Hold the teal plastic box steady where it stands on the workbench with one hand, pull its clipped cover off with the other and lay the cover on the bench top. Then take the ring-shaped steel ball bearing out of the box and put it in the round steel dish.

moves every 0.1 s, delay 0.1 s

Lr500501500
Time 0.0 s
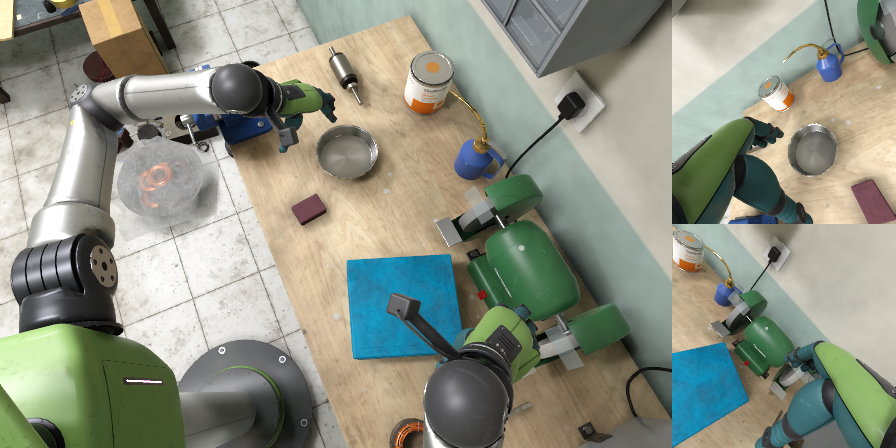C569 R548650267500600500579500562096t515488623i521606624m504606625r487607622l472604602e523649179 L487680368499600499421499439096t515512623i521394624m504394625r487393622l472396602e392665372

R498504499502499499500 L501503496500502498500t500494501i500506501m500506500r500506500l500504502
R495509497505499498500 L504507490501505494500t500489501i500511501m500512500r500512500l500509504
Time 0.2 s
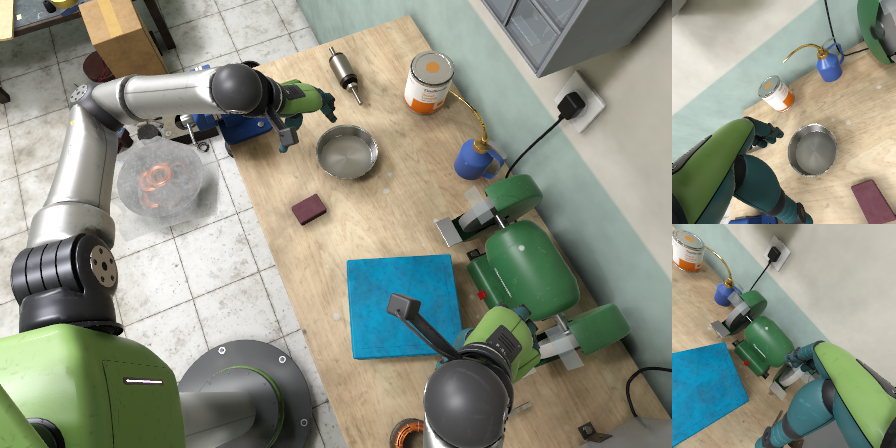C569 R548650267500600501579499562096t515488623i521606624m504606625r487607622l472604602e523649179 L487680368500600499421499439096t515512623i521395624m504394625r487394622l472396602e392665372

R492514495507498497500 L506512484501507490500t500488501i500512501m500512500r500512500
R490519495509497496500 L507515480501508487500t500488500i500512500m500512500r500512500l500504502
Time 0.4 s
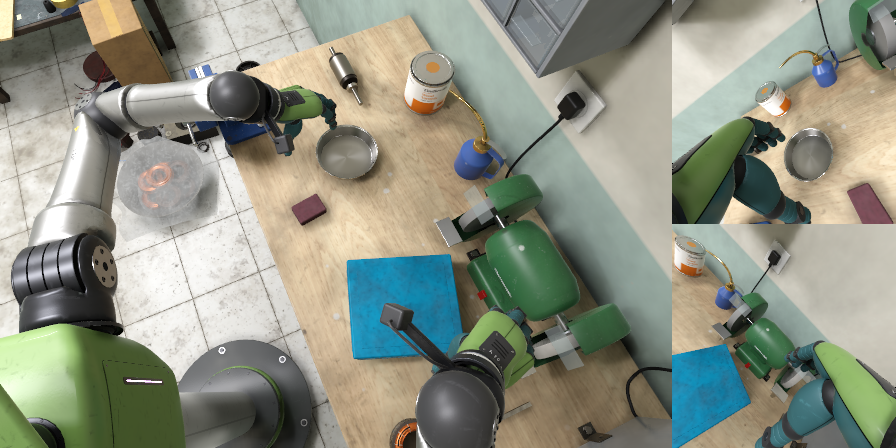C569 R547653266502600505578495562096t515488623i521606624m504606625r487607622l472604602e523651177 L489682365505600500418504443085t515503624i521404626m504403625r487403622l472402605e391670370

R490521495510497495500 L508517479501509485500t500488500i500511500m500512500r500512500l501506503
R489521494511497495500 L509518479501510485500t500488500i500510500m500512500r500512500l501511503
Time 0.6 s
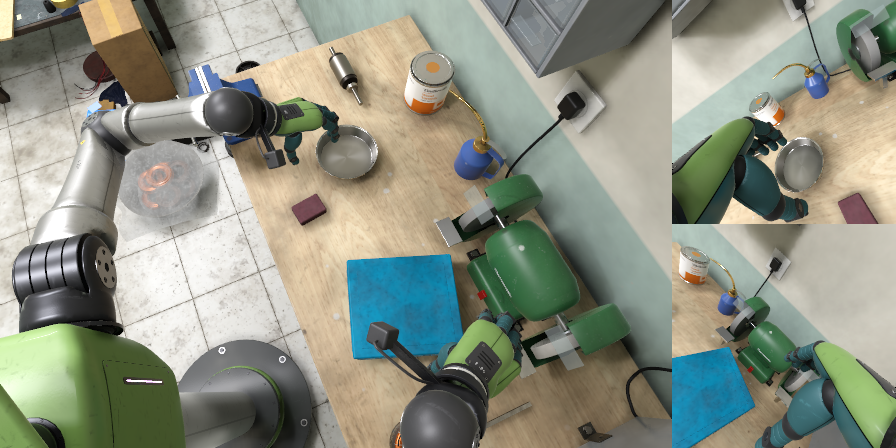C569 R545656266504599510577490564096t515488623i521606624m504606625r487607622l472604602e522657172 L490684361513599500416511447074t515498624i521409626m504408625r488408622l472404606e390679367

R489521494511497496500 L509519478502510485500t500488500i500511500m500512500r500512500l500515502
R489521494510497496500 L509519477502510485500t500495500i500502500m500501500r500505500l500509500
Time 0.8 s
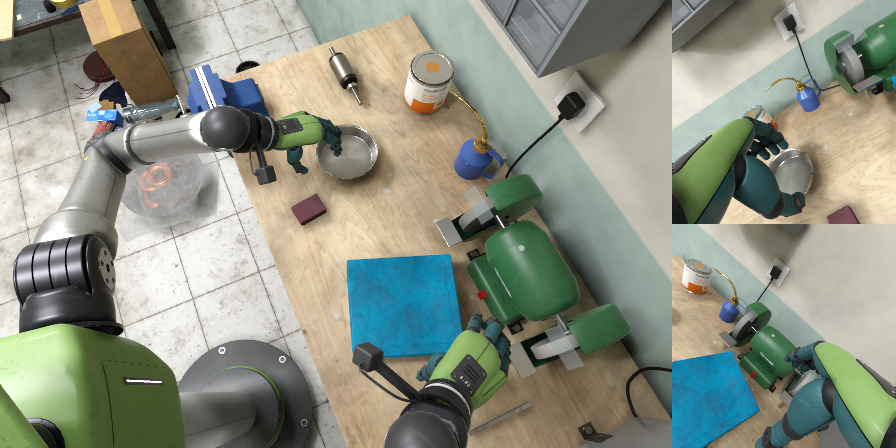C569 R543660265508598519575481564096t515488623i521606624m504606625r487607622l472604602e520664167 L493688357524597500414521453059t515490624i521416626m504416625r488416622l473410609e387689361

R489521495510497496500 L509519477501509485500t501480497i500510499m500505499r500504500l500506500
R489521495511497496500 L508519477501509485500t500499500i500504500m500504500l500502500
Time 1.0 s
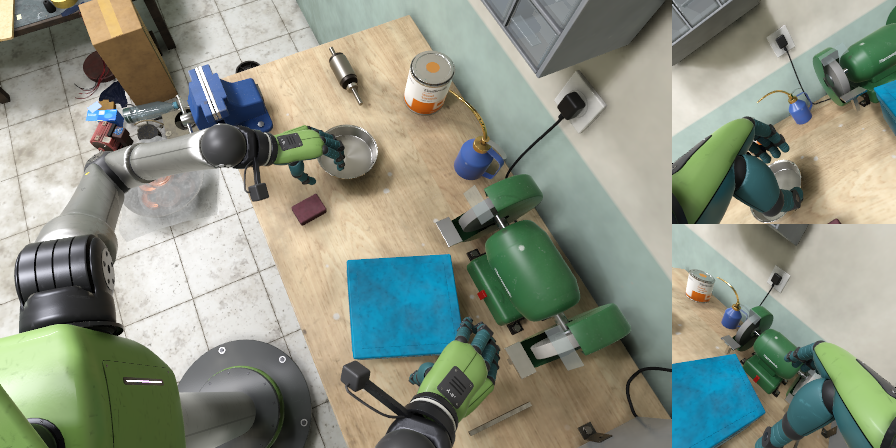C569 R540666263511595529572472564096t515488623i521606624m504606625r487607622l472604602e518670161 L496693350538593499414534462048t515484624i521421626m504420625r488422622l473419609e384697355

R489522495511497496500 L507518475501509485500t500495499i500505499m500504499r500502500l500502500
R489522494511497495500 L505517473501509484500t499506501i500499500m500501500l500501500
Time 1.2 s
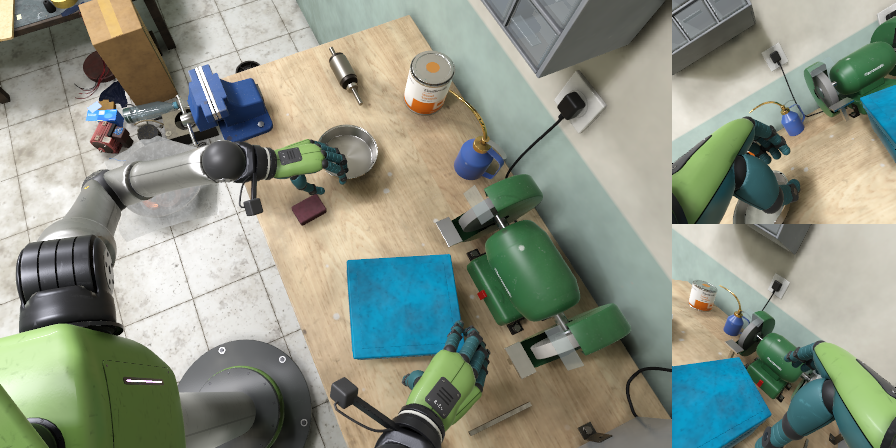C569 R538670263513592537569465563096t515488623i521606624m504606625r487607622l472604602e514676156 L498697345548588496416544468037t515477624i521426625m504424625r488424622l473421609e380704348

R489522494510497495500 L504516471501509484500
R489521494510497496500 L502514469502509484500
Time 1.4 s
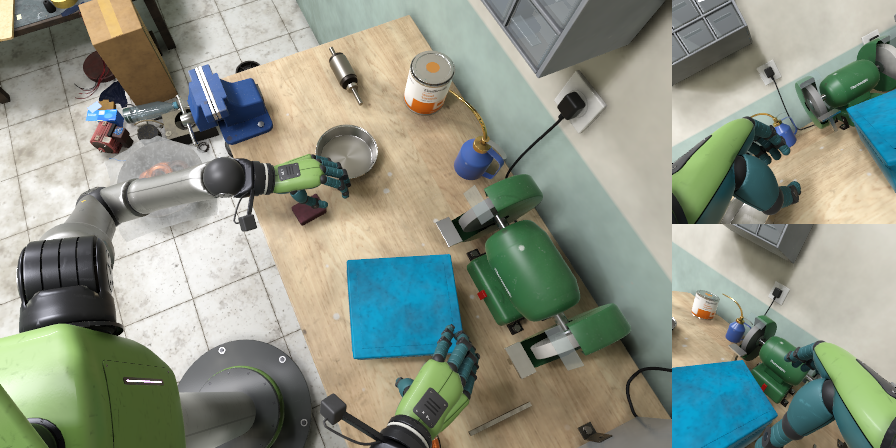C569 R537674262515589543567459562096t515488623i521606624m504606625r487607622l472604602e509683150 L499699341555583494419552472037t515478624i521427625m504425625r488424622l473422609e376709340

R490521494511497496500 L500512466502508484500
R489522494511497495500 L498510462502508484500
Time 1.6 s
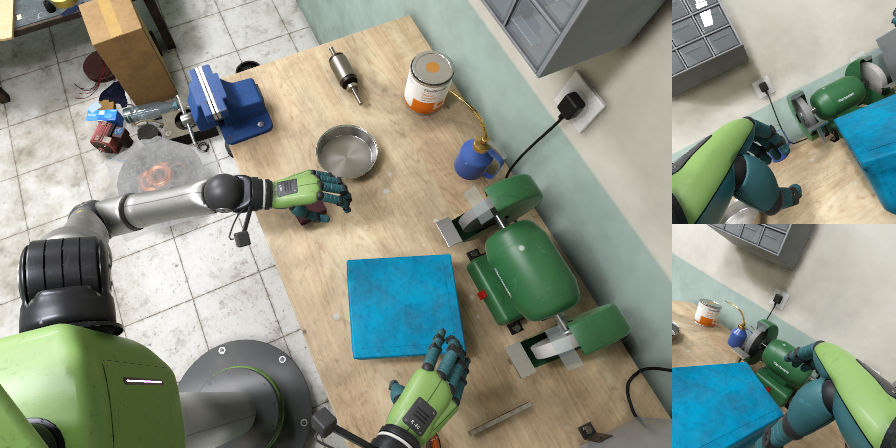C569 R534678261517585550564452560096t515488623i521606624m504606625r487607622l472604602e504688145 L500702334564576492424562478041t515481624i521425625m504424625r488424622l473422609e372712334

R489522495510496495500 L496508458502508484500
R489522496510496496500 L494507456502507484500
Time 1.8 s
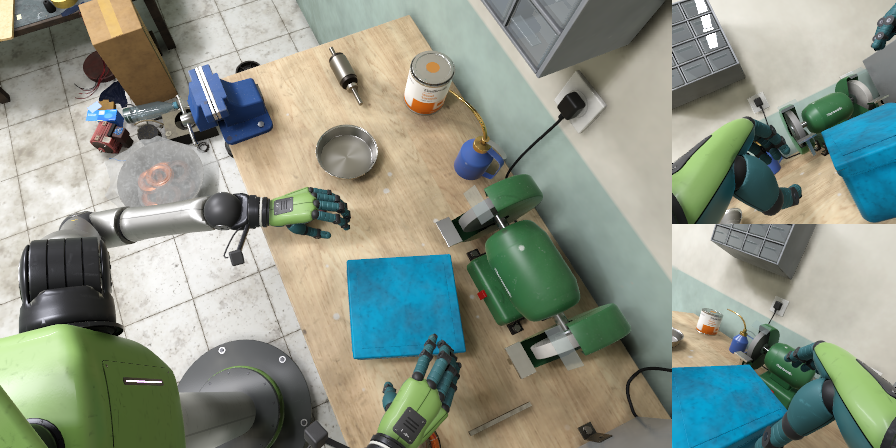C569 R531684259519579559560443556096t515488623i521606624m504606625r487607622l472604602e498694140 L500704323575566488433573485041t515481624i521425625m504424625r488424622l473422609e368713328

R490522496511497496500 L494506453503507484500
R489522497511497495500 L495506451503507485500
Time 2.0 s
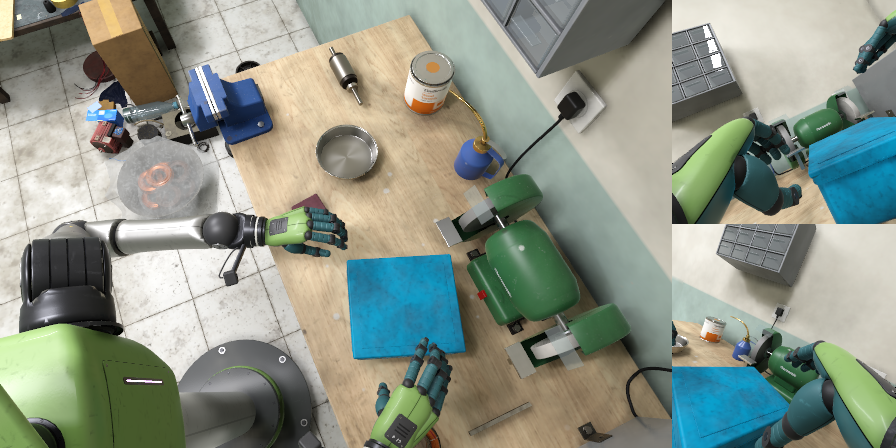C569 R529688259520573565557437553096t515488623i521606624m504606625r487607622l472604602e492698136 L499705313581556486442581490041t515481624i521425625m504424625r488424622l473422609e364714323

R489522499511497495500 L496507450503506486500
R490521500511497496500 L498508450503506487500
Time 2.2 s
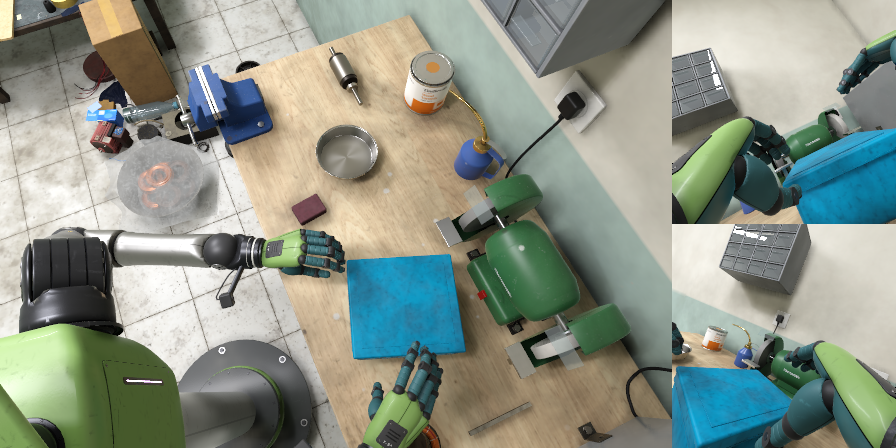C569 R527692258521568570554432550096t515488623i521606624m504606625r487607622l472604602e484703133 L498706305585549484449586493041t515481624i521425625m504424625r488424622l473422609e362714320

R490522501510497496500 L499511450504506487500
R490522502510498496500 L501512451504506487500
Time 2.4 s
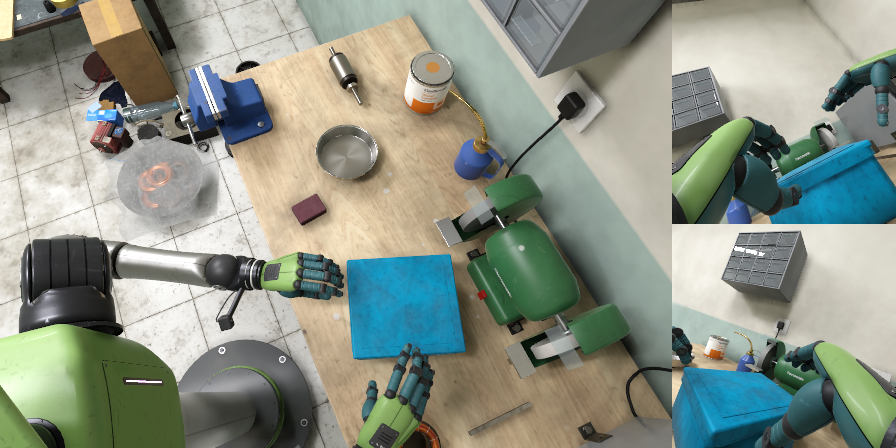C569 R525696258521561576551427545096t515488623i521606624m504606625r487607622l472604602e477707132 L498707294589541482458591498041t515481624i521425625m504424625r488424622l473422609e363716316

R490520503510498496500 L502512455503506489500
R491517503508498497500 L503511462503505491500
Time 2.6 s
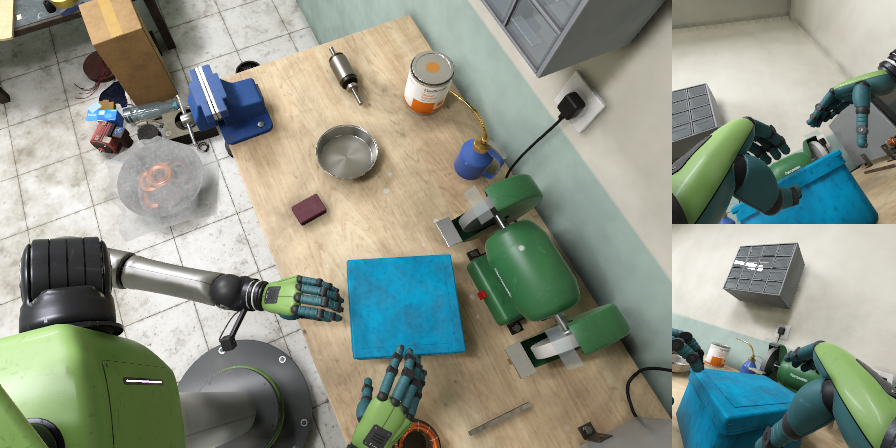C569 R522702259522553582547421539096t515488623i521606624m504606625r487607622l472604602e471711133 L498710280593531479469595503041t515481624i521425625m504424625r488424622l473422609e365718314

R495511502505499498500 L503508476502503495500
L502504490
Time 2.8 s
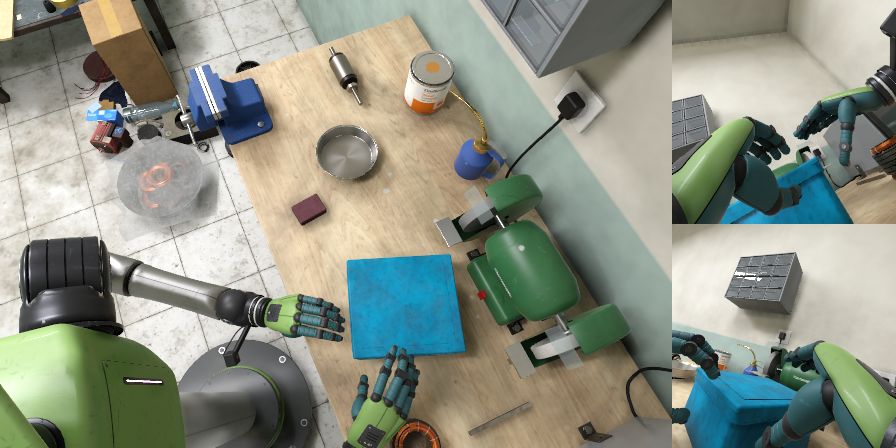C569 R521704260522549584545418536096t515488623i521606624m504606625r487607622l472604602e466715134 L499711274594526477474596505041t515481624i521425625m504424625r488424622l473422609e368720312

L501501499500501500500
R500500500
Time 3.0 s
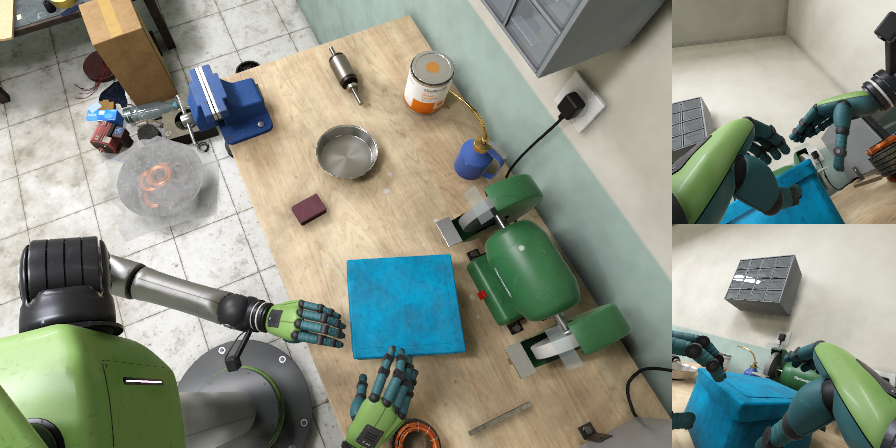C569 R520705260522547585544417534096t515488623i521606624m504606625r487607622l472604602e464716135 L499712272594525477476597506041t515481624i521425625m504424625r488424622l473422609e369721311

hold
hold
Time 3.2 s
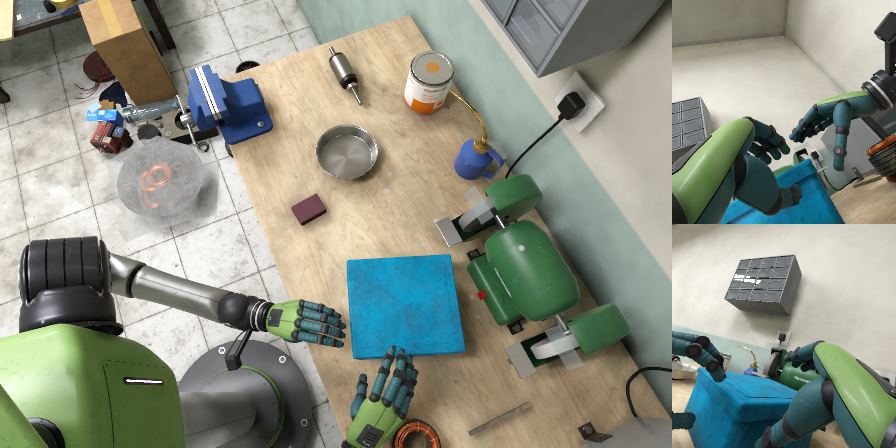C569 R520705260522547585544417534096t515488623i521606624m504606625r487607622l472604602e464716134 L499712272594525476476597506041t515481624i521425625m504424625r488424622l473422609e369721312

R501500507 L508500500
R502500514501499500500 L516501500
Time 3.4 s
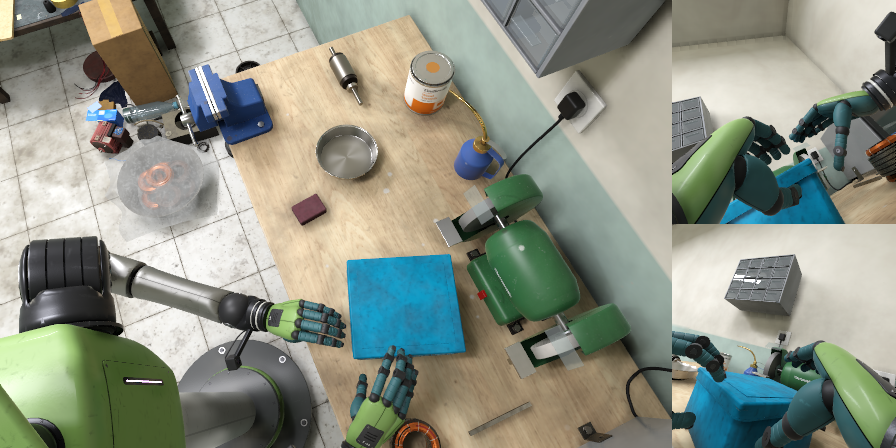C569 R520705260522547585544417535096t515488623i521606624m504606625r487607622l472604602e464716134 L499712272594525476476597506041t515481624i521425625m504424625r488424622l473422609e369721312

R503501515 L518502500
R502500513500500499500 L516502499
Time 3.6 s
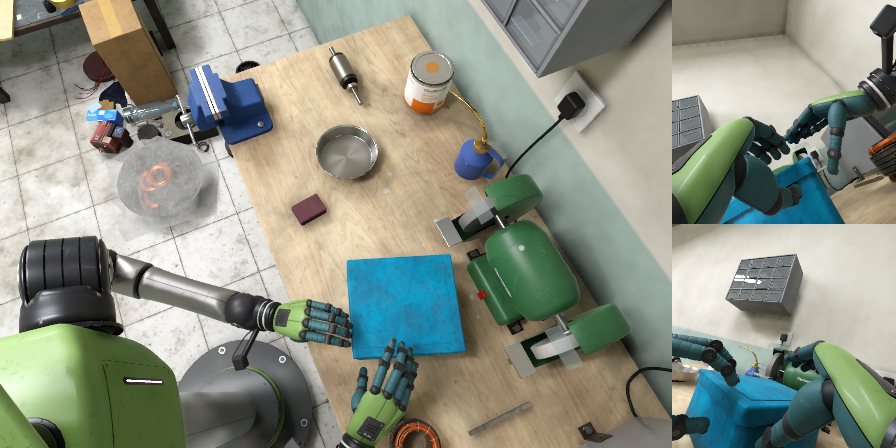C569 R521706264521547586544417534096t515488623i521606624m504606625r487607622l472604602e466717137 L504712272594525476476597506041t515481624i521425625m504424625r488424622l473422609e373723312

R501500510 L512500499
R501501508500500500500 L508500500
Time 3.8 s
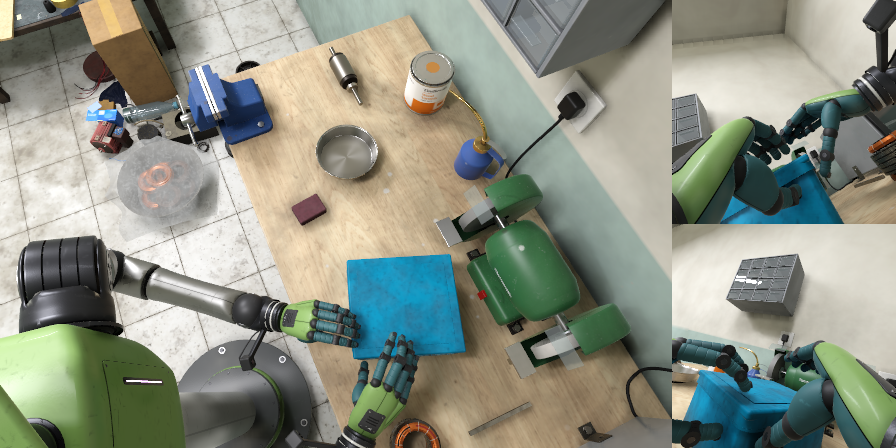C569 R521706266522547586543417534096t515488623i521606624m504606625r487607622l472604602e467718140 L507713272594525476476597506041t515481624i521425625m504424625r488424622l473422609e376724311

L504500500
hold
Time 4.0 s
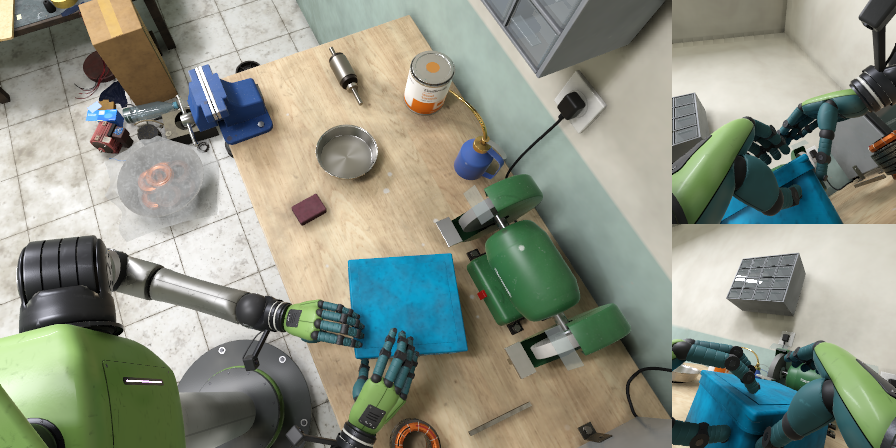C569 R521706268522547586544417534096t515488623i521606624m504606625r487607622l472604602e467719142 L508713272594525476476597506041t515481624i521425625m504424625r488424622l473422609e378725311

hold
Lt500497500i500502500m500502500r500503500l500503500
Rt501500500 Lt500495500i500505500m500504500r500505500l500505500
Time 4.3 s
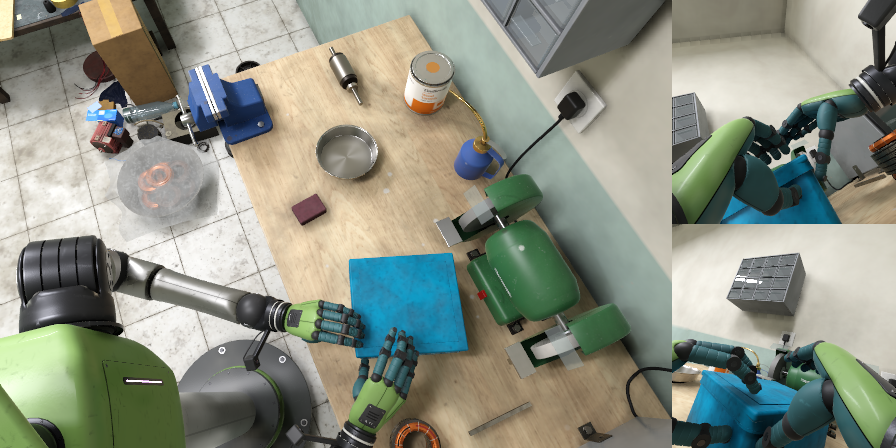C569 R521706268521547586544417534096t514488623i521606624m504606625r487607622l472604602e467719142 L508713272594525476476597506041t515481624i521425625m504424625r488424622l473422609e378725311

Lm500504500r500505500l500505500
Lt500495500i500505500m500504500r500505500l500505500
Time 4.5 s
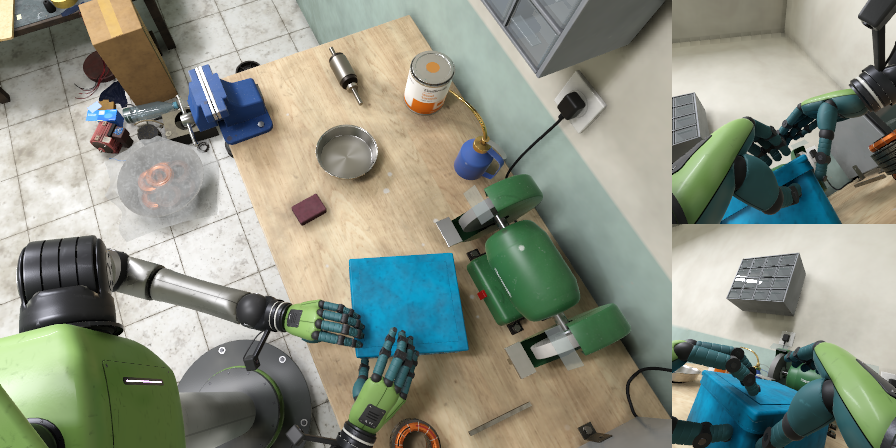C569 R521706268521547586544417534096t514488623i521606624m504606625r487607622l472604602e467719142 L508713272594525476476597506038t515480624i521428625m504427625r488427622l472425609e378725311

Rt501500500 Lt500495500i500505500m500504500r500505500l500505500
Lt500495500i500505500m500504500r500505500l500505500
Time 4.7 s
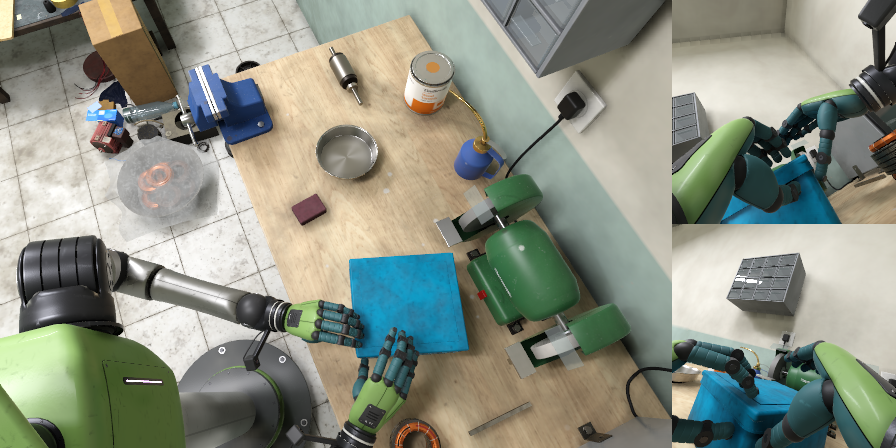C569 R521706268521547586544417534096t515488623i521606624m504606625r487607622l472604602e467719142 L508713272594525476476597506032t515477625i521431625m504429625r488430622l472428609e378725311

Rt501500500 Lt500495500i500505500m500504500r500505500l500505500
Lt500495500i500505500m500504500r500505500l500505500
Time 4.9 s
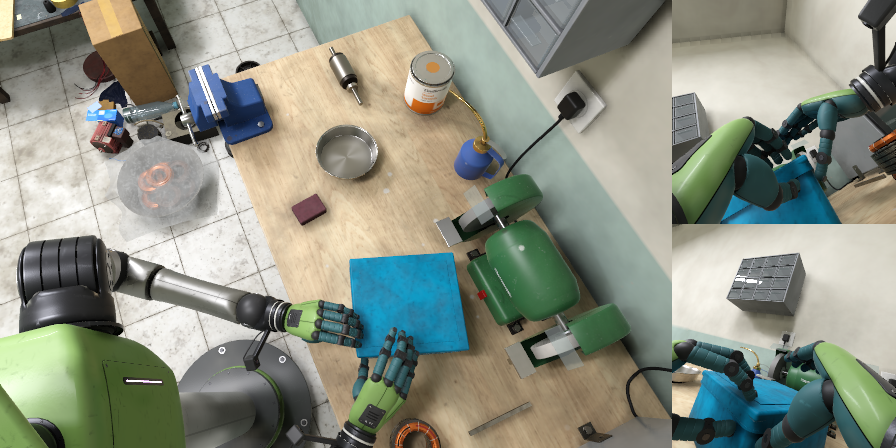C569 R521706268521547586544417534096t515488623i521606624m504606625r487607622l472604602e467719142 L508713272594525476476597506025t515474625i521435625m504432625r488434622l472432609e378725311

Rt501500500 Lt500494499i500505500m500504500r500505500l500505500
Lt500494499i500505500m500504500r500505500l500505500
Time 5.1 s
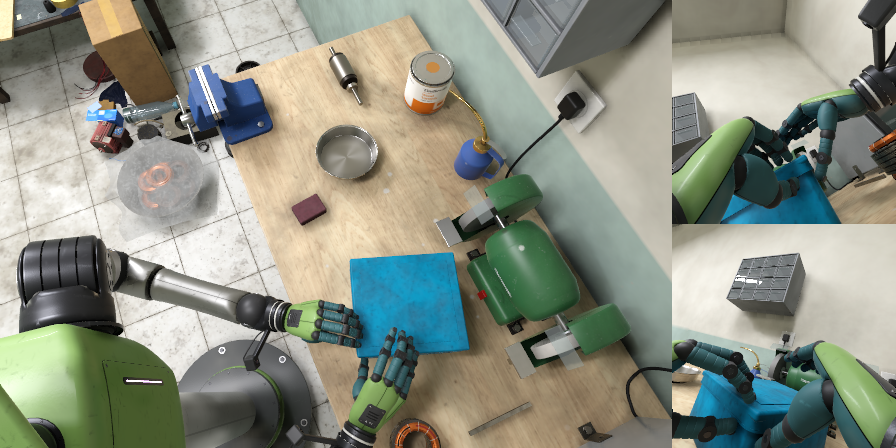C569 R521706268521547586544417534096t515488623i521606624m504606625r487607622l472604602e467719142 L508713272594525476476597506021t515472625i521438625m504435625r488437622l472435609e378725311

Lt500499500i500500499m500504501r500505500l500505500
Li500499500m500504501r500501500l500505500
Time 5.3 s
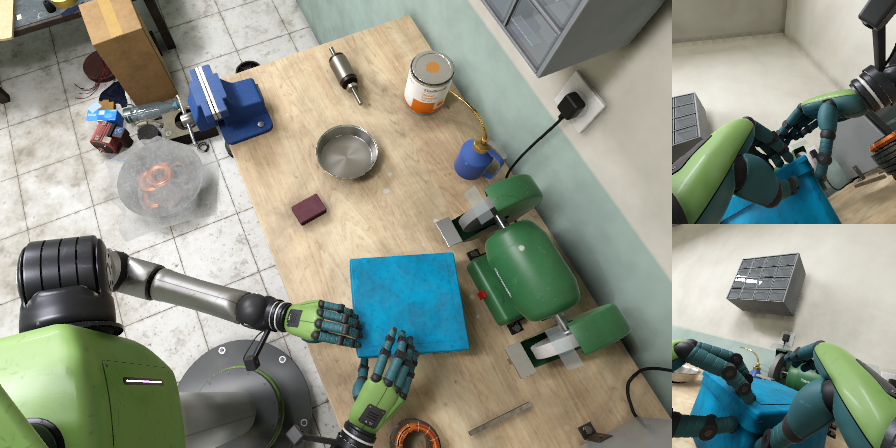C569 R521706268521547586544417534096t515488623i521606624m504606625r487607622l472604602e467719142 L508713272594525476476597506018t516471625i521438626m504437625r488439622l472438609e378725311

Lm500505500l500505500
Lt500490498i500505499m500502499r500503499l500501500
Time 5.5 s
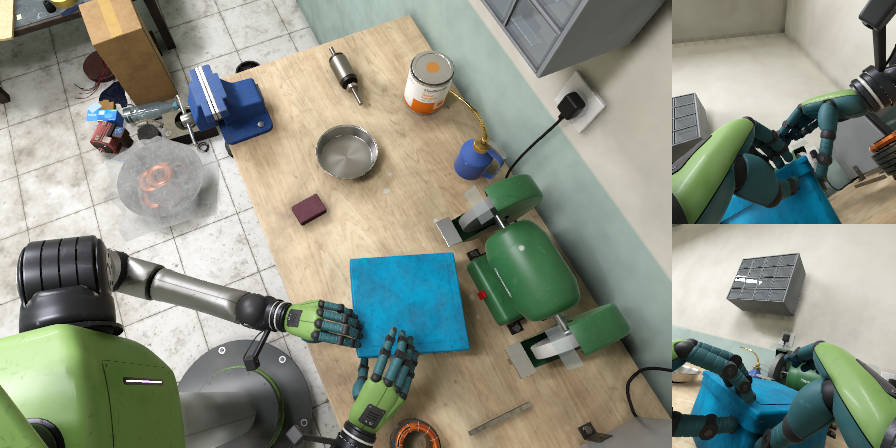C569 R521706268521547586544417534096t515488623i521606624m504606625r487607622l472604602e467719142 L508713272594525476476597506018t516472625i521438626m504439626r487440622l472442609e378725311

L501501500r500502499
Lt500490498i500505499m500503499r500502499l501500500
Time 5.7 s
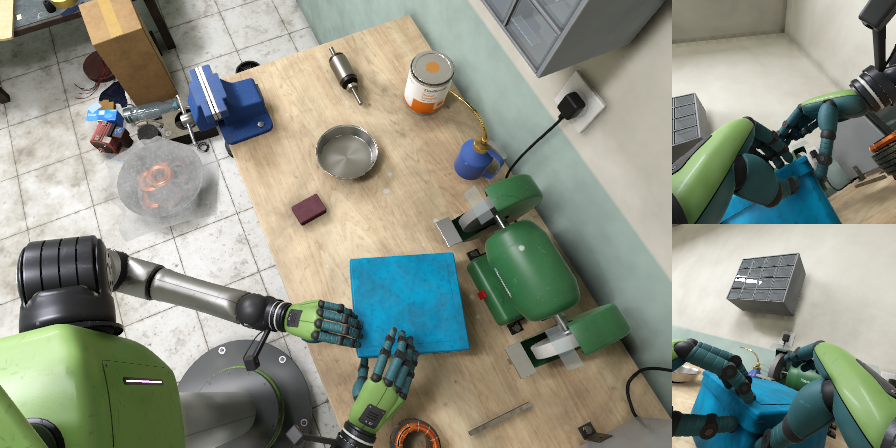C569 R521706268521547586544417534096t515488623i521606624m504606625r487607622l472604602e467719142 L508713272594525476476597506016t516470625i521439625m504439626r487440622l472443609e378725311

Rt501501500 Lm500504499r500503499
L499500500m500504498r500502499l500501500
Lt500491497
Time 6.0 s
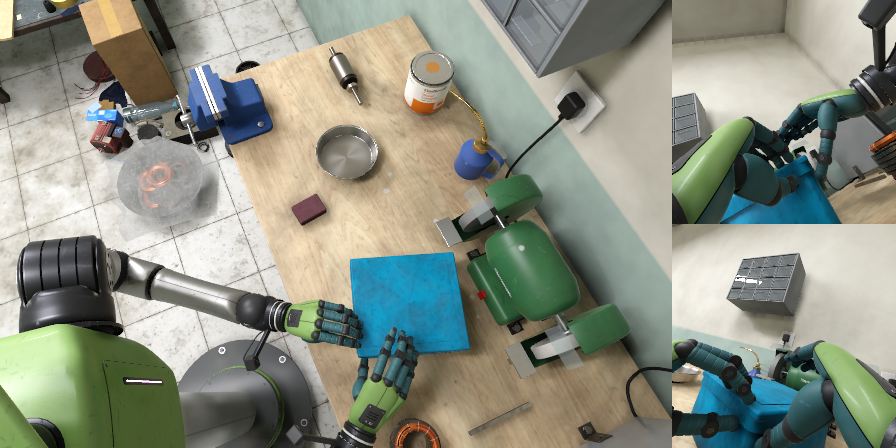C569 R521706268521547586544417534096t515488623i521606624m504606625r487607622l472604602e467719142 L508713272594525476476597506015t516469625i521439626m504439626r487440622l473443609e378725311

Rt500502500 L499501500t500491497i499506498m500504498l500501500
Lt500492498i499506498m500504499
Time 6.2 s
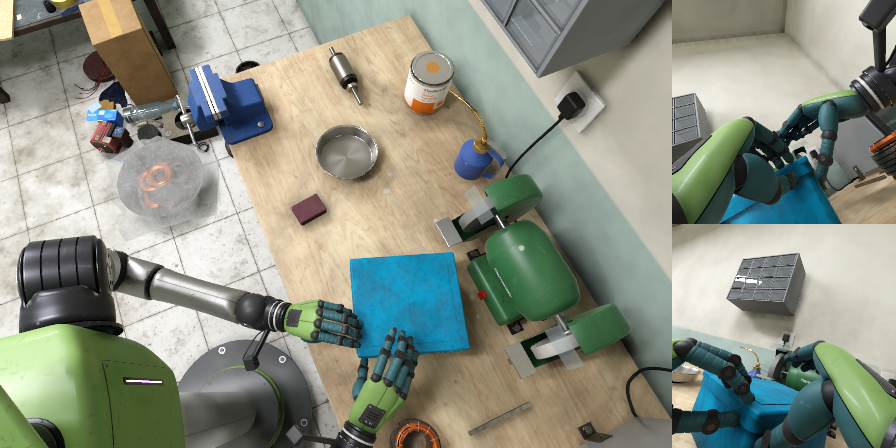C569 R521706268521547586544417534096t516488623i521606624m504606625r487607622l472604602e467719142 L508712272594525476476597506010t516465624i521440626m504440625r487441622l472444609e378725311

Rt500502500 Lt500491498i500507498
Rt500503501 Lt500490497m500505498
Lt500489497i500508498m501506498l500501500
Rt501503501 Lt501488496i499509497r501502499
Rt501502500 Lt501486496i499510497m501507498
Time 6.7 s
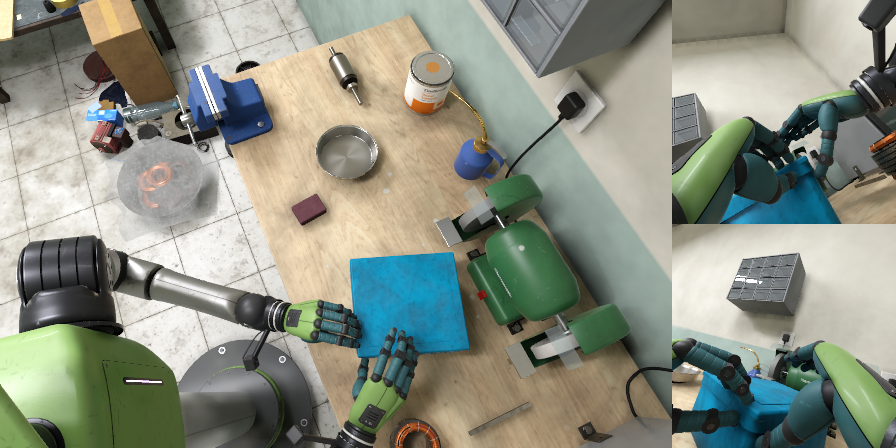C569 R521706268521547586544417534096t515490623i521606624m504606625r487607622l472604602e467719142 L508712272594525476476597506010t516465624i521440626m504440626r487440622l472444609e378725311

Lt501485495m500507497
Lt501484494i499510497
hold
Rt501502501 Lt501482493i499511496m500507497
Lt502481493i500512496m500508497
Lt502480492
Rt500502500 Lt502478491i500513495m501508496
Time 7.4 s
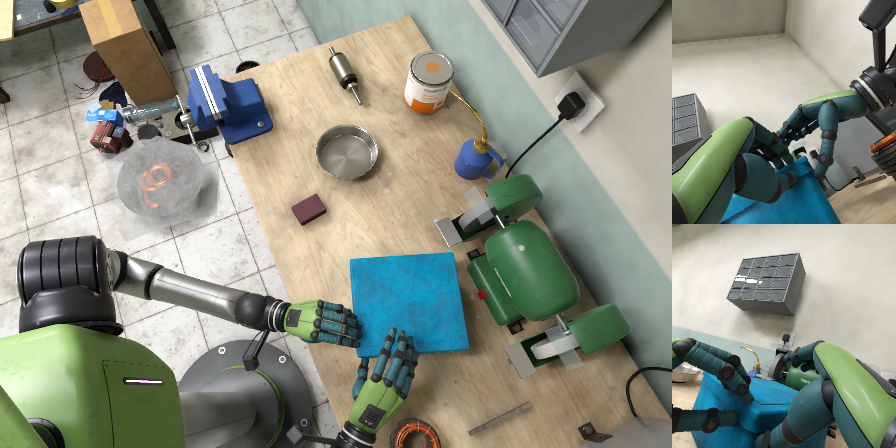C569 R521706268521547586544417534096t516491623i521606624m504606625r487607622l472604602e467719142 L508712272594525476476597506009t516465624i521441626m503440626r488441621l472445609e378725311

Rt500501500
Lt502476490i499514495m501509496
Rt500502501
Rt501502501 Lt502474489r500502499
Lt503473488i498515494m500510496
Rt501501500
Lt503471486i498516493m501510495
R501500501 L500501499499500500500
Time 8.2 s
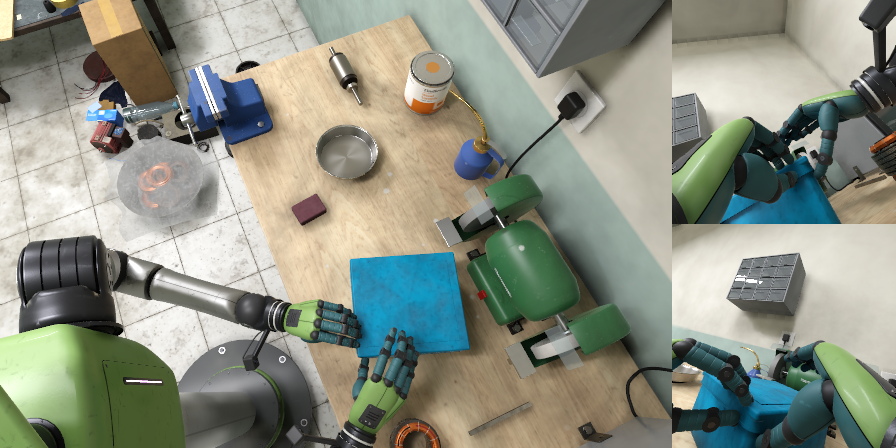C569 R521706268521547586544417534096t515491623i521606624m504606625r487607622l472604602e467719142 L508712272594525476476597506008t516464624i521441626m504440626r488441621l472445609e378725311

R501500503 L501500499497502500500t504469485i500517493m501511495
R500500504 L501500498495504501500t504468484i500518493l501502499
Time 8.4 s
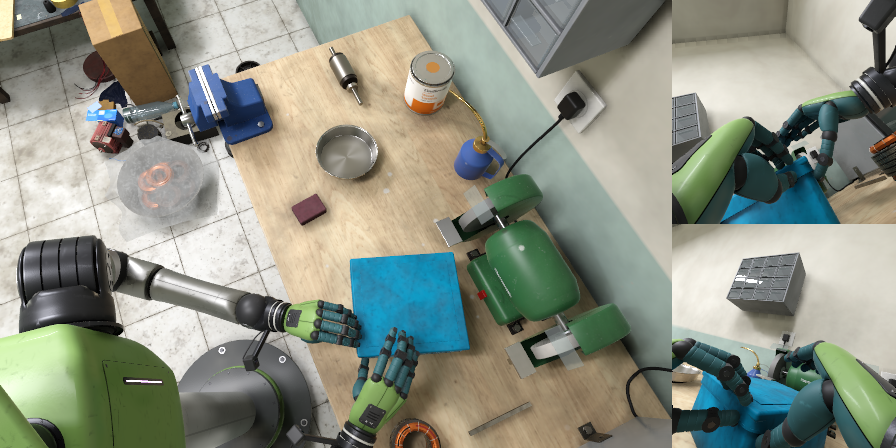C569 R522706268521547586544417534096t516490623i521606624m504606625r487607622l472604602e467719142 L508712272594524475476597505008t515464624i520442625m504441626r488441621l472445609e378725311

R499500505 L501499496494505501500t505466483i499519493m500513495
R499500506 L501499495494505501500t505465482i498518492r500503499l500502499
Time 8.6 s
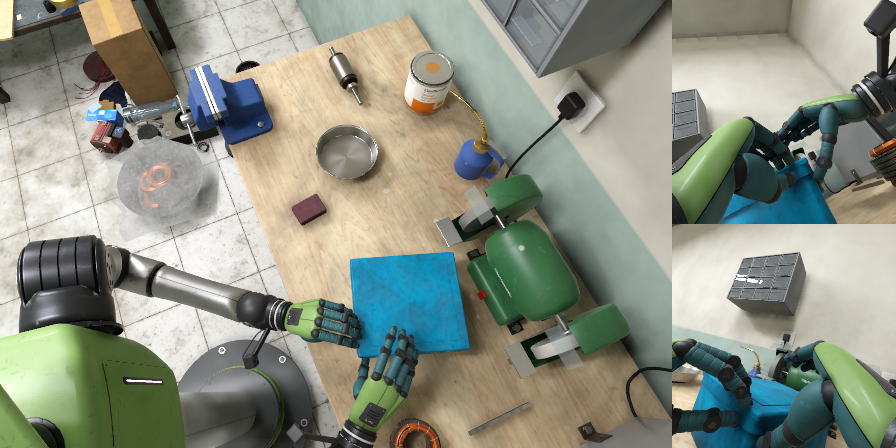C569 R521706268521547586544417535096t514490623i521606624m504606625r487607622l472604602e468719142 L508712271593524472476597502007t514465624i521445624m504441626r488441621l473445609e379725313

R499501506 L501499494494504501500t506463481
R499501506t505503501 L501498494493504501500
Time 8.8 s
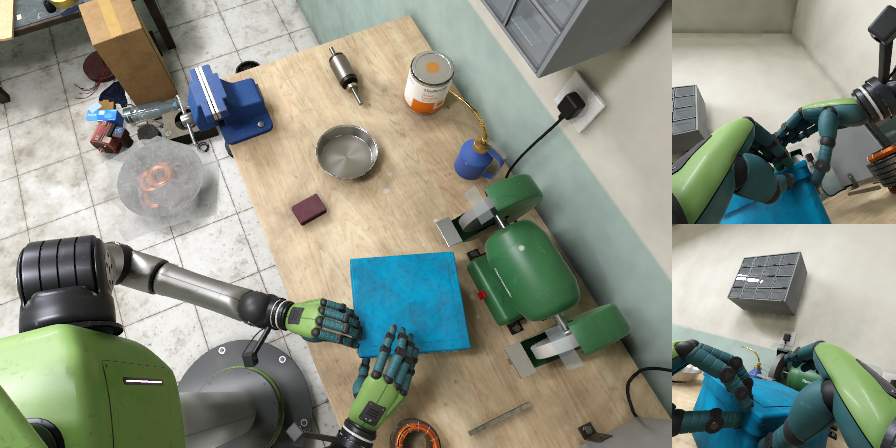C569 R521705269521548585544417535096t512489622i521606624m504606625r487607622l472604602e468719143 L508712271592523469476597500006t512465624i519447624m503442626r487441621l472444609e380725315

R499501506t506503501 L501498494494504501500t510461480i502517492m501512494r501503499
R499502507t508503501 L501497494494504500500t511460479
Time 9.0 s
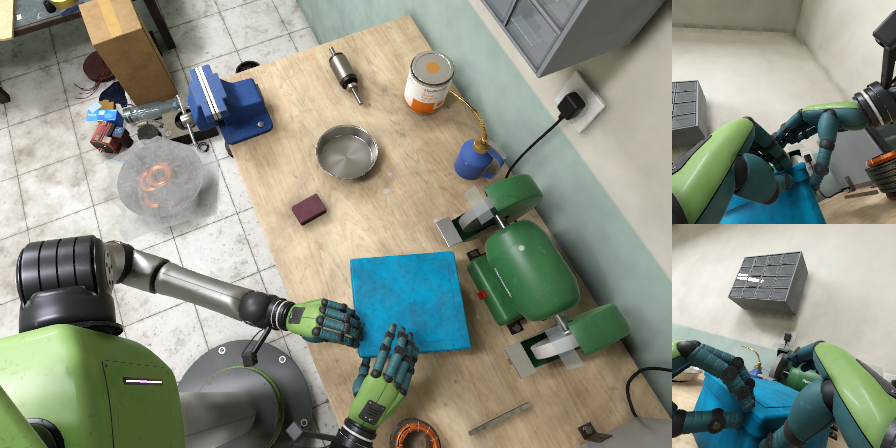C569 R521705269521548585543417536096t511489622i521606624m504606625r487607622l472604602e469719143 L508712270591522465475597496006t509466624i517448624m503443625r487441621l471444609e381725315

Rt509503501 L501496494494503500500t511459478i501516492m502512494
R499502507t511503501 L500495494494503501500t512457477i498515492
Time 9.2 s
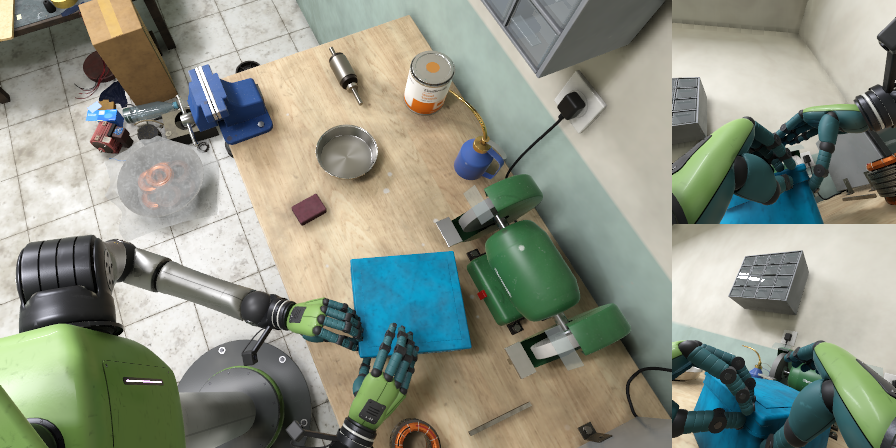C569 R521705269521549585543418536096t510489622i521606624m504606625r487607622l472604602e469718143 L509711270591521463475597493001t508466624i521457620m503443625r488441621l471443609e381725316

Rt512503501 L500494494494502501500i500503498m502513494l502503499
Rt513503501 L500494493494502500500t514456476
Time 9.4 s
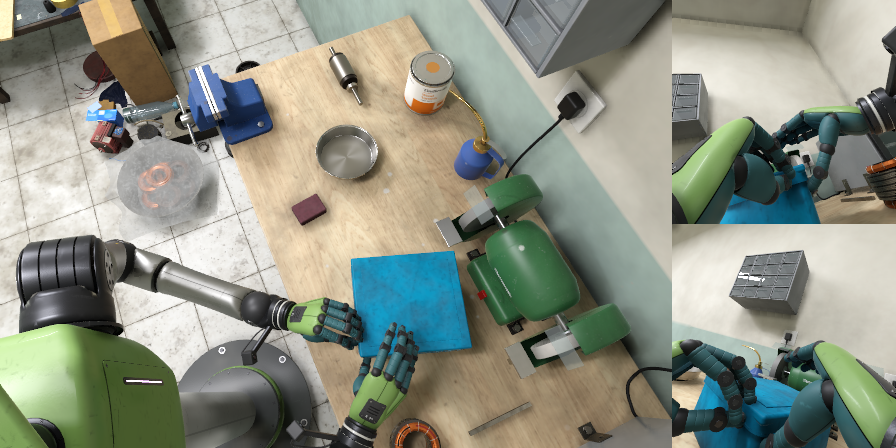C569 R521705270521549585543418537096t510489622i521606624m504606625r487607622l472604602e469718143 L509711270590521462474596491000t506466624i520463617m505443625r488441621l470442609e381725316

R498504506 L500494493495502500500t515455475r500504499
Rt514503502 L500493494495502500500t515455475l503504499
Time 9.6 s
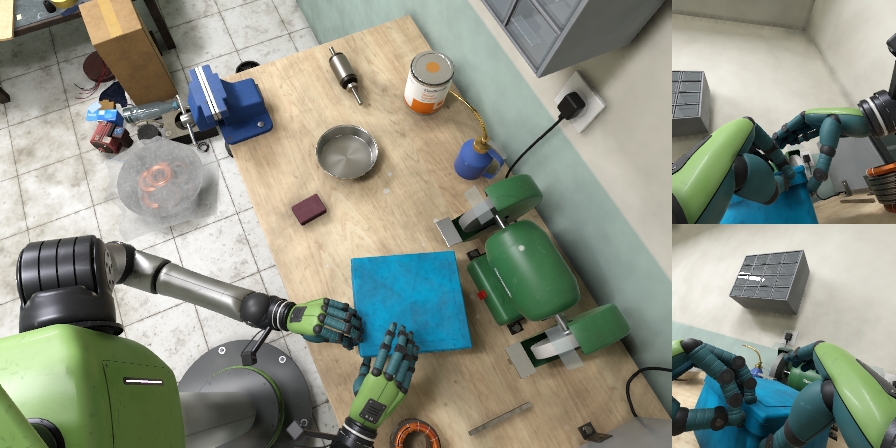C569 R521705270521549585543418537096t511489622i521606624m504606625r487607622l472604602e470718143 L509711270590520462473596489000t505466624i520463616m505444625r488441621l470441609e381725315

R498505507t514502501 L500493494495502500500
Rt515504502 L501496494496502501500
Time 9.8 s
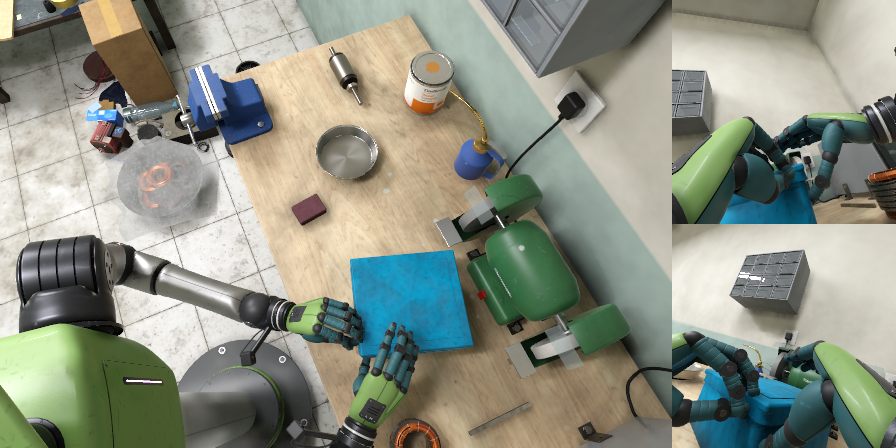C569 R521706270521549584543418537096t511488622i521606624m504606625r487607622l472604602e470718143 L509709270590519461474596487000t506464623i520463616m505442626r487440621l470441609e381725315

R498505506t516504501 L500496494496502502500
R498505507t516503501 Ll502504499
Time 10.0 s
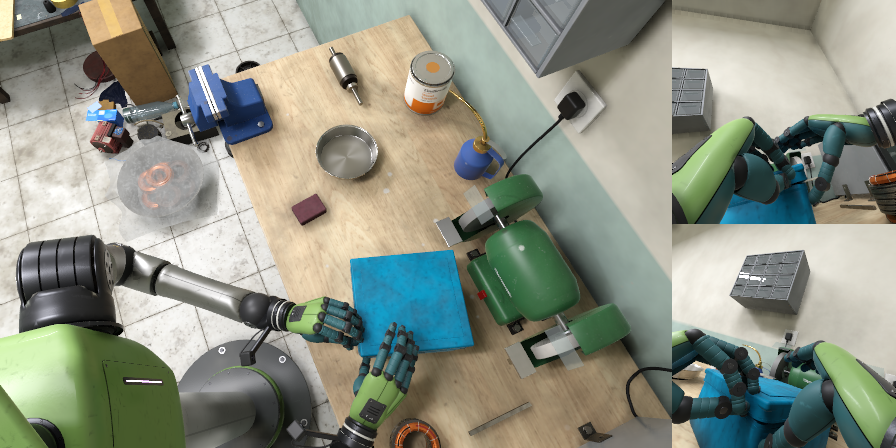C569 R522706270521549584543418537096t512488622i521606624m504606625r487607622l472604602e470718143 L509709270590519461473595485000t506464623i520463616m505442626r487440621l470440610e381725314

hold
hold
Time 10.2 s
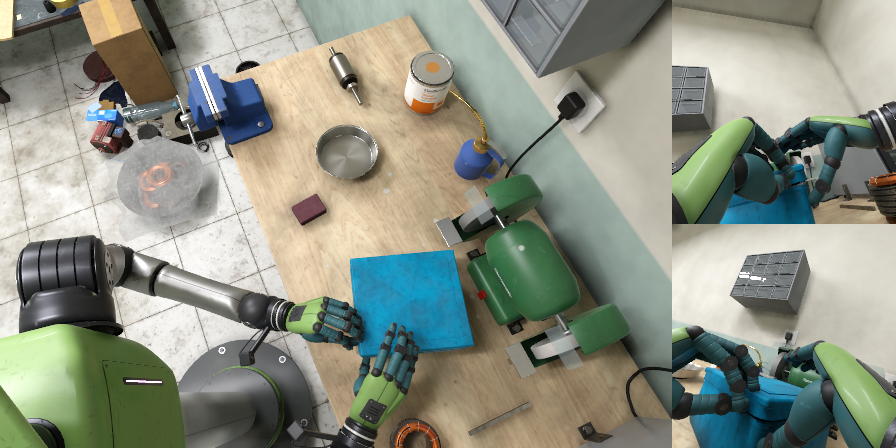C569 R522706269521549584543418537096t513488622i521606624m504606625r487607622l472604602e470718143 L509708270590520460472595484000t506464623i520463616m505442625r487440621l470440610e381725314

Rt514503501
Rt513503501
hold
Rt512503501
hold
Rt511503501
R498504507 L501499494499501501500
